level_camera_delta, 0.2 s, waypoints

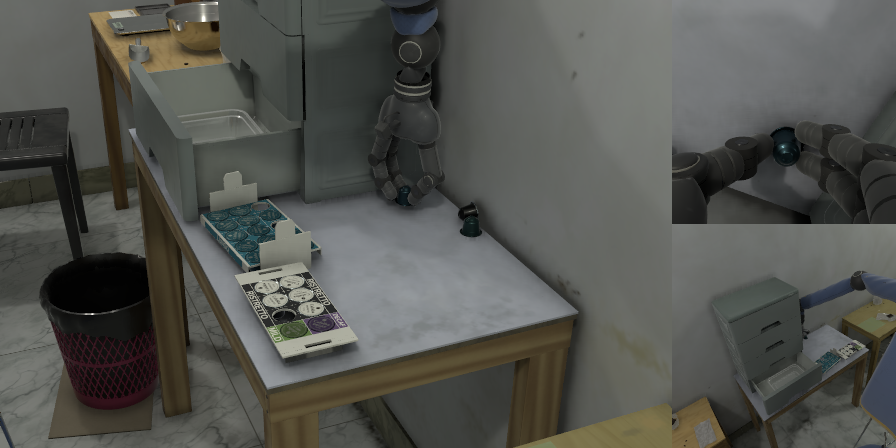R 118 672 1411, -2 100 9, -72 -8 69, 19, tips 0 -21 176, 15 19 177, -15 22 178. Base. Camera 695, 0 46 89, 100 0 0

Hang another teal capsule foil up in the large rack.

R493500491519532510485t500502499i500500500m500497499 B500500501
